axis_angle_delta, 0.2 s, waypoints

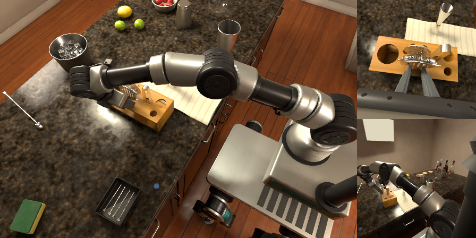R 646 160 1034, 0 -44 -90, -100 0 0, 29. Camera 219 500 1782, 26 -43 -86, -86 -51 0

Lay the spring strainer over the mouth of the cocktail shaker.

position: 0.0 0.0 0.0; gripper: 0.0
